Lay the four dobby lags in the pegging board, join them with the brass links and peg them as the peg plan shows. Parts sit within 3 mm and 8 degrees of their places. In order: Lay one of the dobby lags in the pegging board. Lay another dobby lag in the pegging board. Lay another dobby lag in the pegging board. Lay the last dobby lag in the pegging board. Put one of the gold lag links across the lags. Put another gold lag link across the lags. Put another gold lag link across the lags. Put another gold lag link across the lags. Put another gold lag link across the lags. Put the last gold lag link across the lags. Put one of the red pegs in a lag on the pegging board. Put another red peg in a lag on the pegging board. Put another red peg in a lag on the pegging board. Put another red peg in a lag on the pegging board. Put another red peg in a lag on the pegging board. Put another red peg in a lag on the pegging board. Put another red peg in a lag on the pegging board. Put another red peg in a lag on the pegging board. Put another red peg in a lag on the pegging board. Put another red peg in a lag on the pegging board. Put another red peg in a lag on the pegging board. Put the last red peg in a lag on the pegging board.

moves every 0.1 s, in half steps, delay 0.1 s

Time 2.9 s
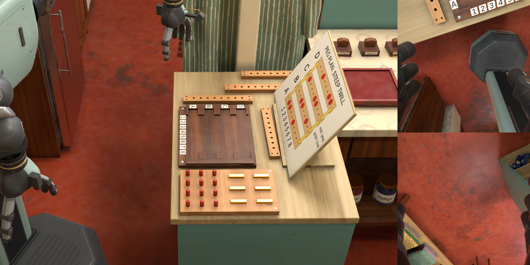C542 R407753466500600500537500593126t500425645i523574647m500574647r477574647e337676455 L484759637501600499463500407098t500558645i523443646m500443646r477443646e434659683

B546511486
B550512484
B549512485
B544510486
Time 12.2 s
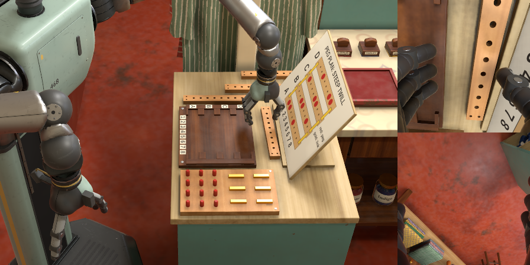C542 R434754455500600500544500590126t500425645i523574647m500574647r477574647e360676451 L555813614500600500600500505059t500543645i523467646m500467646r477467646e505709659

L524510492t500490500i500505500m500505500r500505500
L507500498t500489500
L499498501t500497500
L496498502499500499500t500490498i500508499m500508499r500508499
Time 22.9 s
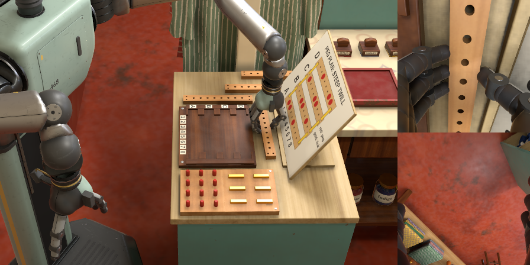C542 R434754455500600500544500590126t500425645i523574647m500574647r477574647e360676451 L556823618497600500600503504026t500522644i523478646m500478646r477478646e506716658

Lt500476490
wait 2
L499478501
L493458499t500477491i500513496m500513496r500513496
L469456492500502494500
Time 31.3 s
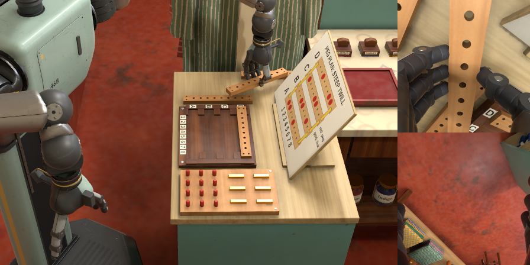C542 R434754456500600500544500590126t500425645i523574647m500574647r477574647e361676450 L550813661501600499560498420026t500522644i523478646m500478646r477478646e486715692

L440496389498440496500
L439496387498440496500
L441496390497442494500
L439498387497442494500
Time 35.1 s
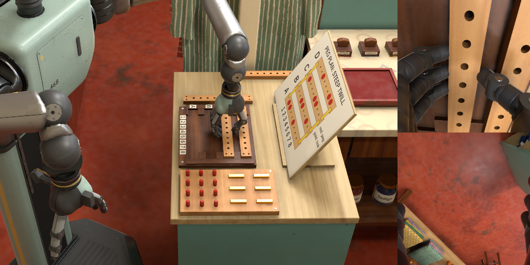C542 R434754455500600500544500590126t500425645i523574647m500574647r477574647e361676451 L524820609497600499600503502027t500523644i523478646m500478646r477478647e500719672

hold
Lt500500499i500499500m500499500r500499500
Li500499500m500499500r500499500
L499486501t500501500i500498500m500498500r500498500
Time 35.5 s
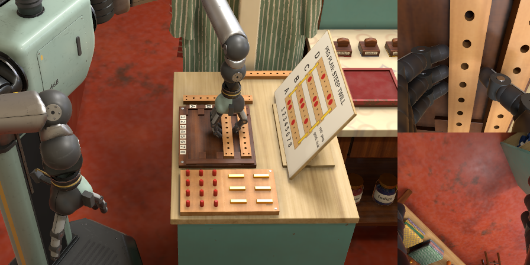C542 R434754455500600500544500590126t500425645i523574647m500574647r477574647e361676451 L524820609497600499600503502031t500525644i523476647m500476646r477476647e500718672

L497462503500502500500t500501500
L495458517499516499500t500503500i500497500m500497500r500497500
L494476541499540499500i500497500r500497500
L492496558500556500500t500503501m500498500
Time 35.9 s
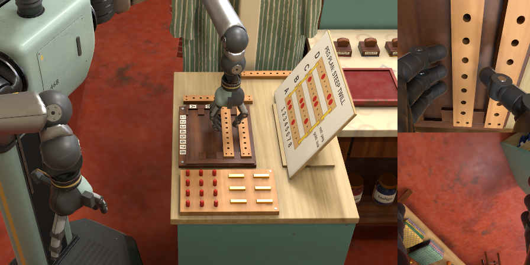C542 R434754455500600500544500590126t500425645i523574647m500574647r477574647e361676451 L523813613497600499599502487035t500527644i523474647m500474646r477474647e498716677

L491502565500562500500m500498500
L489504570501566499500t500502501i500499500e470494543
L491502568501566499500
L489500567499566499500
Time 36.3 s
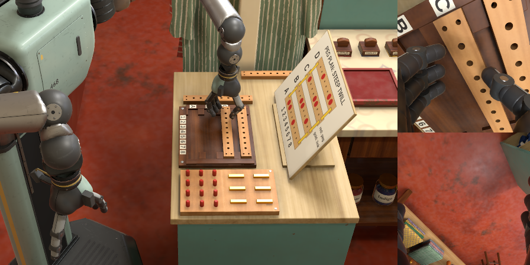C542 R434754455500600500544500590126t500425645i523574647m500574647r477574647e361676451 L521814628498600500581502442039t500529645i523472647m500472646r477472647e490715687

L489502567499564499500
L489502567500566500500
L491502565500566500500
L491502565499564499500
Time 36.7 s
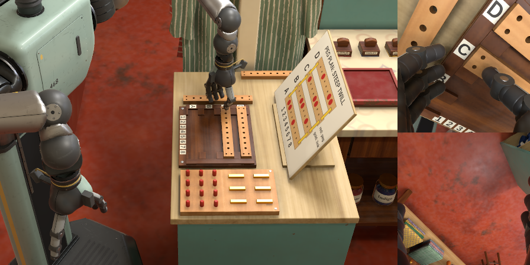C542 R434754455500600500544500590126t500425645i523574647m500574647r477574647e361676451 L519815642499600501544501410039t500529645i523472647m500472646r477472647e481717697

L491502563499562499500
L492500553499552499500
L494500538500538500500
L495500523500524500500
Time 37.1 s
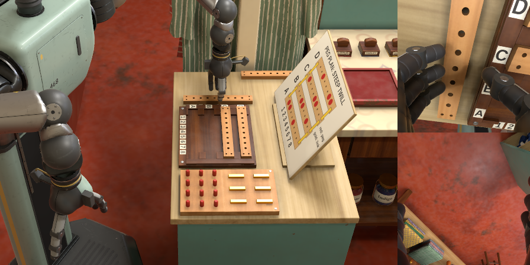C542 R434754455500600500544500590126t500425645i523574647m500574647r477574647e361676451 L518815654500600500506500400039t500529645i523472647m500472646r477472647e472719704

L497500509
hold
hold
hold
L497512500
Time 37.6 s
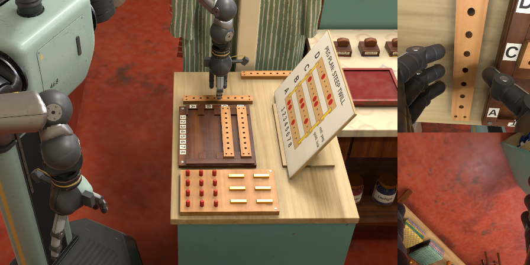C542 R434754455500600500544500590126t500425645i523574647m500574647r477574647e361676451 L518816655500600500502500400039t500529645i523472647m500472646r477472647e471719705

L497524500
L497528500
L499524501t500498500i500502500m500502500r500502500
L497518503t500495500i500505500m500505500r500506500
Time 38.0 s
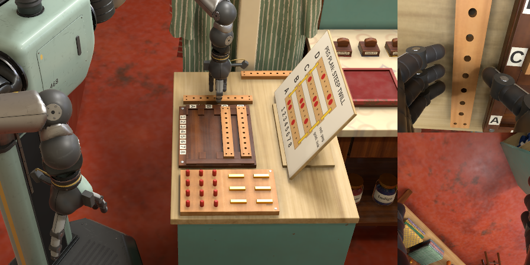C542 R434754455500600500544500590126t500425645i523574647m500574647r477574647e361676451 L518821655499600500502500400039t500529645i523472647m500472646r477472647e472720704

L497512503
L497508503t500500499i500505500m500505500r500506500
Lt500502500i500505500m500505500r500504500
Lt500498500i500501500m500499500r500501500
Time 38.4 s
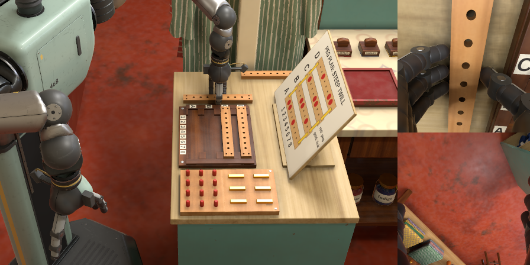C542 R434754455500600500544500590126t500425645i523574647m500574647r477574647e361676451 L518824655500600500502500400031t500526645i523477647m500477646r477478647e473720704

Lt500488497i500504499m500504499r500505498
Lt500478492i500509496m500508497r500510496
L497494500t500473489i500513495m500512496r500514495
L499474501i500514495m500512496r500515495
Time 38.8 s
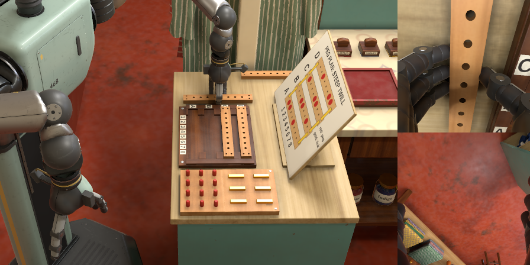C542 R434754455500600500544500590126t500425645i523574647m500574647r477574647e361676451 L518824655500600500502500400027t500523644i523479646m500479646r477479646e472720704

L500452497500498500500m500513496
L494446483500484500500r500516495
L490454466499468499500
L489476451497454500500
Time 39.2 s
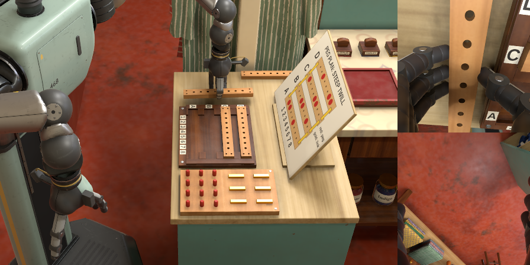C542 R434754455500600500544500590126t500425645i523574647m500574647r477574647e361676451 L517814653500600499511499401026t500523644i523479646m500479646r477479646e471719704

L487490438496442499500
Re503500500 L485498434496436499500e535488475
L484498435497434497500
L485496431497434497500
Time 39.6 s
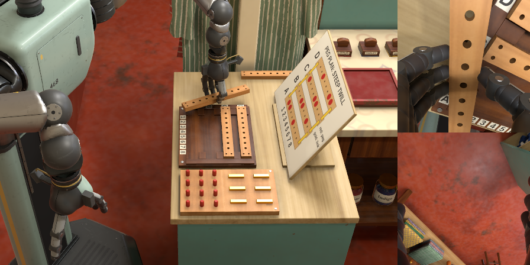C542 R434754455500600500544500590126t500425645i523574647m500574647r477574647e361676451 L515813640502600497553496415026t500523644i523479646m500479646r477479647e478717699

L482498434497436497500
L484498435496436496500
L484498435496436496500
L485498434498434496500
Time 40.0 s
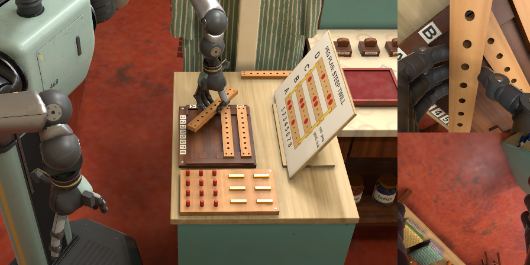C542 R434754455500600500544500590126t500425645i523574647m500574647r477574647e361676450 L512812625506600496586493450026t500523644i523479646m500479646r477479647e487716691

L485498437498438496500
L487500444498448496500e543492439
L489506456500458497500e535492448
L492516473500470497500
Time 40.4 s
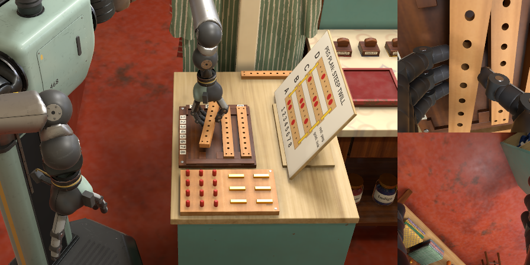C542 R434754455500600500544500590126t500425645i523574647m500574647r477574647e361676451 L509813611510600499599490490026t500523644i523479646m500479646r477479647e497715678

L495524487499484499500
L497516494499492499500
L497504500500498500500
hold
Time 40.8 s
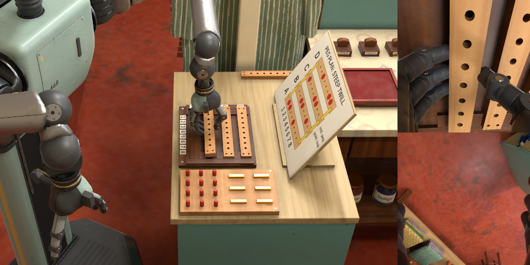C542 R434754455500600500544500590126t500425645i523574647m500574647r477574647e361676451 L509817608511599500599489502026t500523644i523479646m500479646r477479647e498716675

L499498501
hold
L501502501500500503500
L506504503499502504500
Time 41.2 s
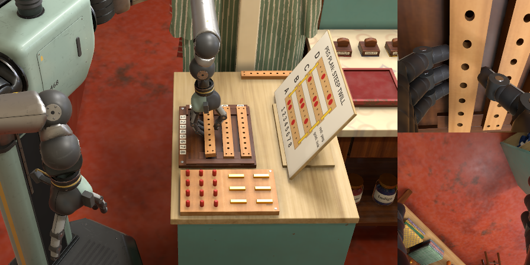C542 R434754455500600500544500590126t500425645i523574647m500574647r477574647e361676451 L509817608510600500600490502026t500523644i523479646m500479646r477479647e498716675

L504506501499502504500
L501504501
L499502499
L497500497
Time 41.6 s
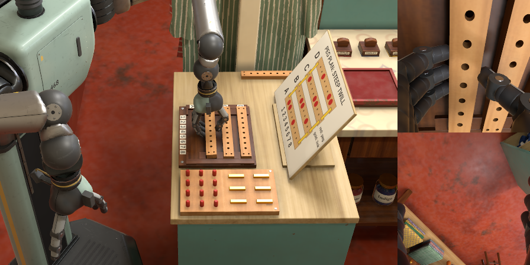C542 R434754455500600500544500590126t500425645i523574647m500574647r477574647e361676451 L510818608508600499600492501026t500523644i523479646m500479646r477479647e498717675

L497500497499500499500
L497500500497500500500
L496500502
L494500503499500501500
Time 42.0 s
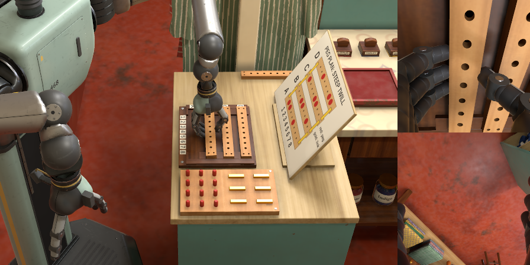C542 R434754455500600500544500590126t500425645i523574647m500574647r477574647e361676451 L509819608508600498600492501026t500523644i523479646m500479646r477479647e498717676

L494502503499500504500
L499502501499500510500
L500504503500500514500
L501506501500500514500
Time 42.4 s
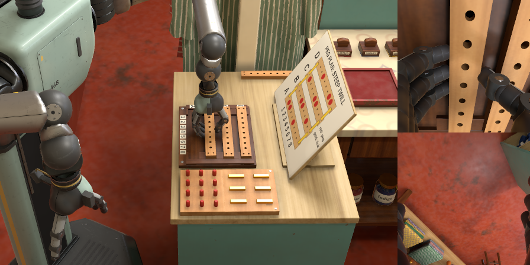C542 R434754455500600500544500590126t500425645i523574647m500574647r477574647e361676451 L510820608501600498600499501026t500523644i523479646m500479646r477480647e498718676

L501504501
L500500500500500503500
hold
hold
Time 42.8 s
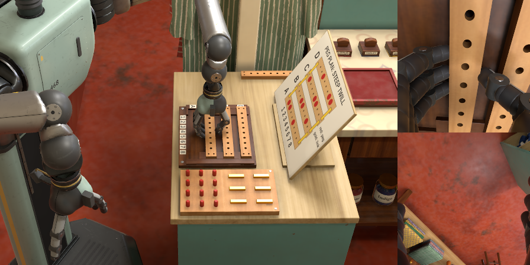C542 R434754455500600500544500590126t500425645i523574647m500574647r477574647e361676451 L510820608497600498600503501026t500523644i523479646m500479646r477480647e499718675

L499498501t500479492i500512496m500511496r500513495
Lt500491498i500505499m500505499r500506499
Lt500501500i500499500m500499500r500499500
hold
L499498501i500499500m500499500r500499500
L499494501t500500499i500499500m500499500r500499500
L500474503500502500500t500501500i500498500m500498500r500498500
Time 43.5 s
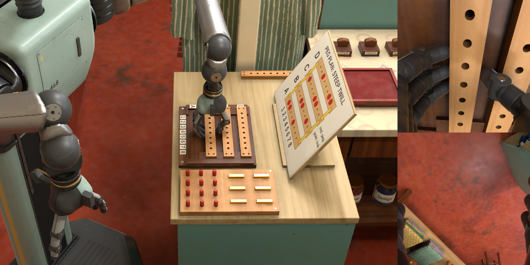C542 R434754455500600500544500590126t500425645i523574647m500574647r477574647e361676451 L510820608497600498600503501030t500526644i523477646m500477646r477478647e499718675

L506454511500506500500i500499500m500499500r500499500
L528464546500524500500t500503500i500497500m500496500r500497500
L549488579500542500500i500496500r500495500e470490546
L562500597500550500500e468494549
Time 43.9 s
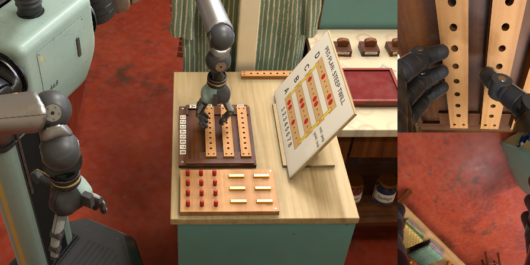C542 R434754455500600500544500590126t500425645i523574647m500574647r477574647e361676451 L516813618497600499599503483035t500527644i523474647m500474646r477475647e494715682

L567502598499554499500t500502500m500498500e469498542
L565504600500556497500
L567500601500556497500
L565500600501556499500
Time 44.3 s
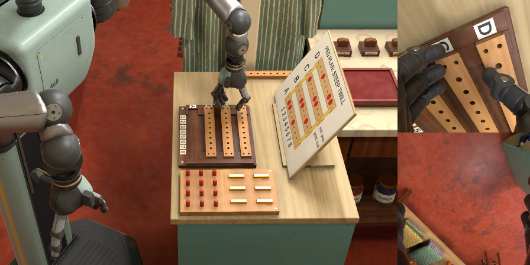C542 R434754455500600500544500590126t500425645i523574647m500574647r477574647e361676451 L531814640498600499584501445038t500529644i523472647m500473646r477472647e487715691

L567500601501556499500
L565500597500556497500
L565502600500556497500
L564502599500556497500e511492486
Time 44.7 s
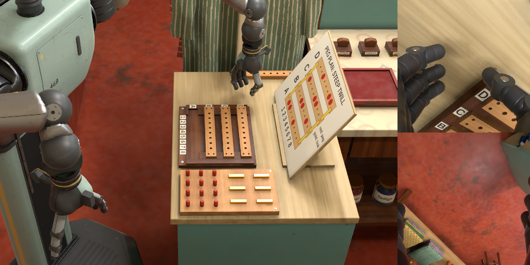C542 R434754455500600500544500590126t500425645i523574647m500574647r477574647e361676451 L546815663498600500553501415039t500529644i523472647m500472646r477472647e486716693

L565500597500556497500
L567498596500554497500
L559502592500550500500
L547500572500540497500
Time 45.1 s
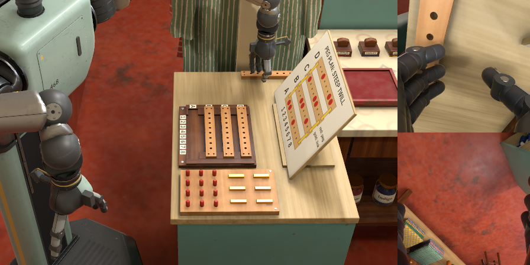C542 R434754455500600500544500590126t500425645i523574647m500574647r477574647e361676451 L560815684499600499516500401039t500529644i523472647m500472646r477472647e492715685

L533498550500528497500
L513496524501514499500
L502496507501506499500
hold
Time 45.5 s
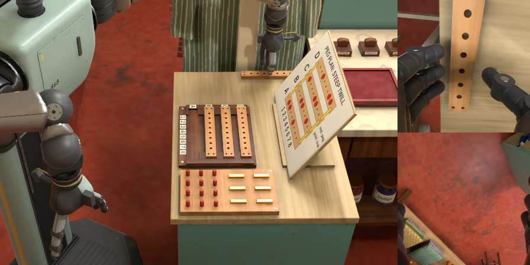C542 R434754455500600500544500590126t500425645i523574647m500574647r477574647e361676451 L565815691500600500502500400039t500529644i523472647m500472646r477472647e495717681

hold
L499498499
hold
L499504499
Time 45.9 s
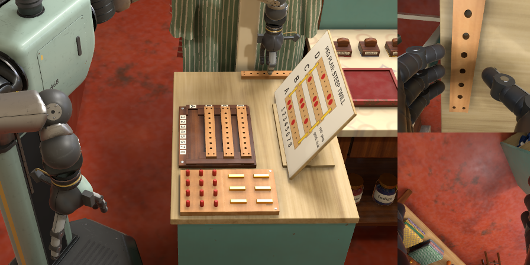C542 R434754455500600500544500590126t500425645i523574647m500574647r477574647e361676451 L565815691500600500502500400039t500529644i523472647m500472646r477472647e495717681

L499518501
L499526501
L499526501
L499520501t500498500i500503500m500503500r500504499
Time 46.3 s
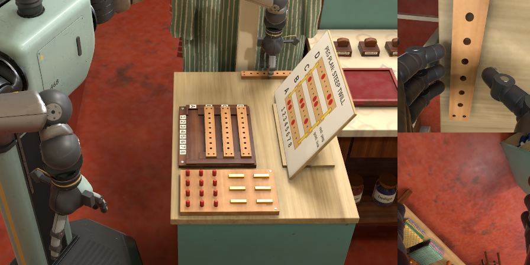C542 R434754455500600500544500590126t500425645i523574647m500574647r477574647e361676451 L565821691500600500502500400039t500529644i523472647m500472646r477472647e496720679

L497516500t500496500i500505500m500504500r500506499
L496510499t500496501m500504500r500506500
Li500505500m500504500r500505500
Lt500496500i500505500m500504500r500504500
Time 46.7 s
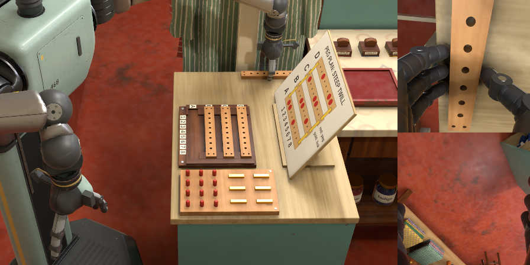C542 R434754455500600500544500590126t500425645i523574647m500574647r477574647e361676451 L565824691500600500502500400032t500526645i523477647m500476646r477477647e497721678

Lt500501500m500504500r500504500
Lt500494498i500502499m500501499r500503499
Lt500484495i500506498m500506498r500507498
L499482499t500474490i500511496m500510497r500511496
L499458499t500474489i500512496m500512497r500513496
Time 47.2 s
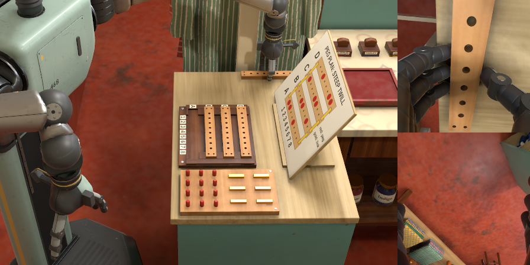C542 R434754455500600500544500590126t500425645i523574647m500574647r477574647e361676451 L565823691500600500502500400027t500524645i523479646m500479646r477479647e496720679

L485446486500494500500t500474489i500514495m500513496r500515495
L465450464500482500500t500475489
L447464439499470499500t500476490
L431482419497458500500
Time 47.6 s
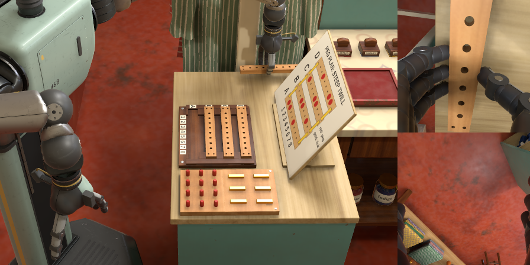C542 R434754455500600500544500590126t500425645i523574647m500574647r477574647e361676451 L561813686500600500512499401026t500523644i523479646m500479646r477479646e489715688

L424494406497452500500
L425498405499452499500e467502535
L422500405496450499500e473500526
L421498406496450499500
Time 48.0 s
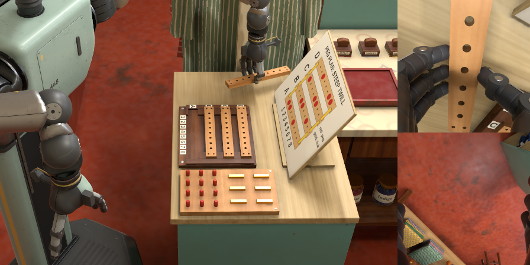C542 R434754455500600500544500590126t500425645i523574647m500574647r477574647e361676451 L545812665502600498546497411026t500523644i523479646m500479646r477479646e481715697

L419498405496450499500
L422498405497452497500
L422498408499452499500
L422498408499450499500
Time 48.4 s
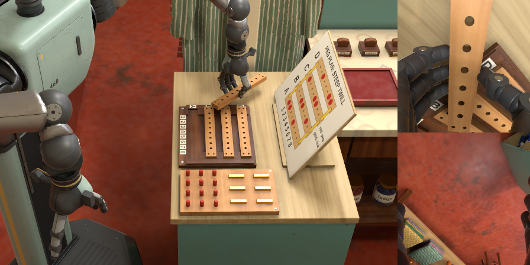C542 R434754455500600500544500590126t500425645i523574647m500574647r477574647e361676451 L528812644505600497575494434026t500523644i523479646m500479646r477479646e480716698

L422500405497448497500
L422500405497450497500e545488452
L422498405497450497500e557484433
L424496406498450496500e564490417
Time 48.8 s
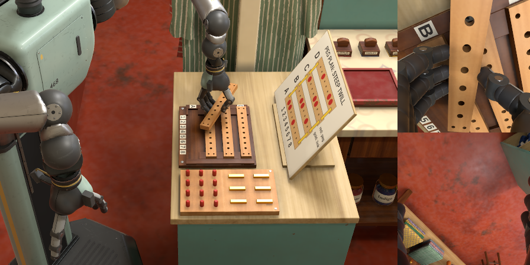C542 R434754455500600500544500590126t500425645i523574647m500574647r477574647e361676451 L512812623508600498594492467026t500523644i523479646m500479646r477479646e490714688

L431500419500456497500e561496412
L443502432499464499500e551496414
L462510453499474499500t500477490e536500432
L475524474500484500500
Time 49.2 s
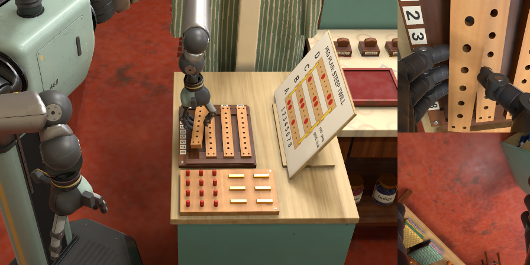C542 R434754455500600500544500590126t500425645i523574647m500574647r477574647e361676451 L498813606510599500599490496026t500523644i523479646m500479646r477479646e501713671

L485522486499492501500
L494510497
L499500501499498499500
hold
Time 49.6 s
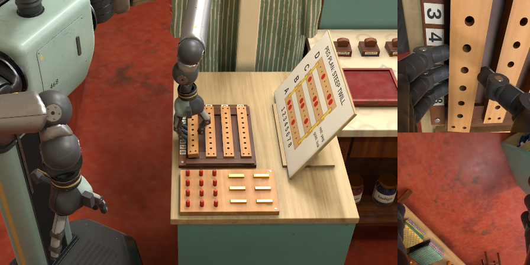C542 R434754455500600500544500590126t500425645i523574647m500574647r477574647e361676451 L496817603510599501599490502026t500523644i523479646m500479646r477479646e502715667

hold
L500500503500502503500
L503504503500500506500
L503506503499500504500
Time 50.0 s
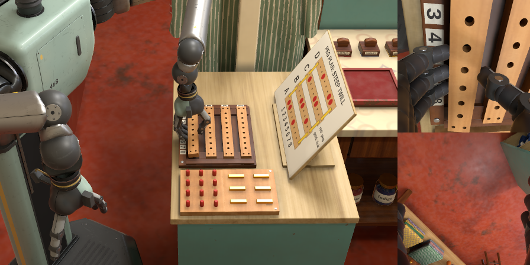C542 R434754455500600500544500590126t500425645i523574647m500574647r477574647e361676451 L496817603509600500600491502026t500523644i523479646m500479646r477479646e502715668

L501504501
L499502501
L497500497
L498500496
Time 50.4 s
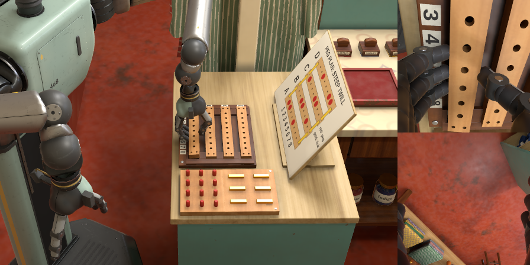C542 R434754455500600500544500590126t500425645i523574647m500574647r477574647e361676451 L496818603508600500600492502026t500523644i523479646m500479646r477479646e502716668

L499500499
L497500503497500500500
L494500503499500501500
L494500503499500504500
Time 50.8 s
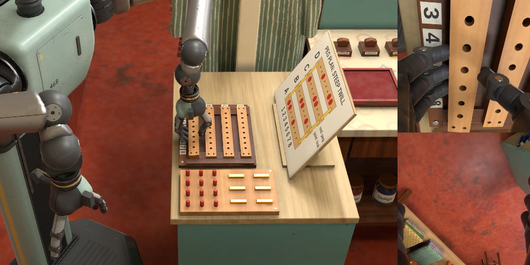C542 R434754455500600500544500590126t500425645i523574647m500574647r477574647e361676451 L496819603508600499600492502026t500523644i523479646m500479646r477479646e502716669

L499502501500500508500
L501504501500500511500
L503506500499500513500
L503504503499500510500
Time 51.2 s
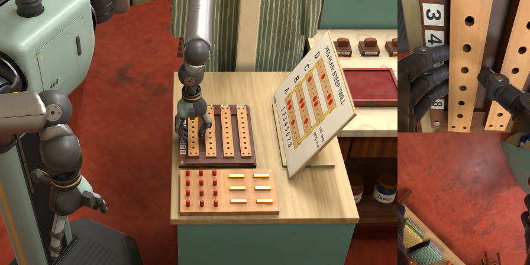C542 R434754455500600500544500590126t500425645i523574647m500574647r477574647e361676451 L496820603501600499600499502026t500523644i523479646m500479646r477479646e501717670

hold
hold
hold
Lt500488496i500507498m500507498r500508498
L499498501t500499500i500501500m500501500r500501500
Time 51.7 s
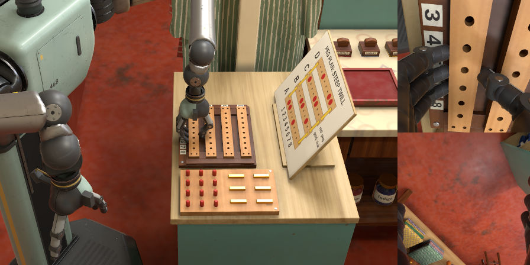C542 R434754455500600500544500590126t500425645i523574647m500574647r477574647e361676451 L496820603498600499600502502029t500525645i523478647m500478646r477478647e501717670

Lt500501500i500499500m500499500r500499500
hold
Lt500500499i500499500m500499500r500499500
L500494500t500501500i500499500m500499500r500499500
L499472501t500502500i500498500m500498500r500498500
L499448501t500502500m500498500
L497440500t500501500i500498500r500498500
